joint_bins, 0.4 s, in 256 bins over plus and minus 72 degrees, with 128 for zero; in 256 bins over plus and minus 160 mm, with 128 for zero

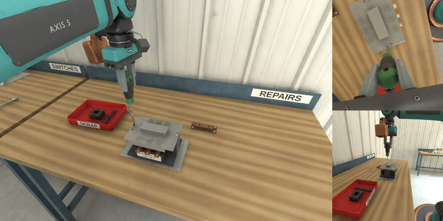R joints 2 -9 92 0 96 -84, 558 -14 265, 0 0 -100, -99 13 0, 31. Base. Camera 146 -290 515, 76 28 -59, 34 -94 -2

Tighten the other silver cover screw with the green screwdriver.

127 128 128 128 128 212 0 128 128 128
